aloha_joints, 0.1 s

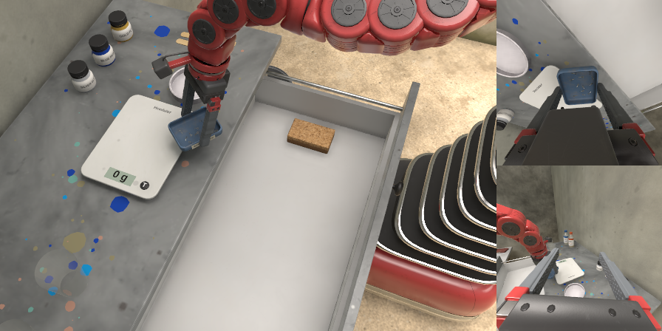R joints -33 2 28 19 -39 14 -83, 625 67 505, 47 88 -7, 87 -48 -9, 80. L joints -24 5 30 17 42 -28 -123, 586 340 279, 18 23 -96, -78 62 0, 69. Torso joints 868. Camera 274 779 983, 22 -47 -85, -93 -37 -3
[-0.423, 0.094, 0.519, 0.294, 0.728, -0.490, -2.153, 0.87, -0.574, 0.038, 0.488, 0.328, -0.673, 0.239, -1.447, 1.00, 0.868]

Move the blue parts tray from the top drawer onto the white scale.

[-0.501, 0.193, 0.481, 0.165, 0.583, -0.420, -2.543, 0.81, -0.573, 0.038, 0.488, 0.327, -0.673, 0.240, -1.449, 1.00, 0.868]
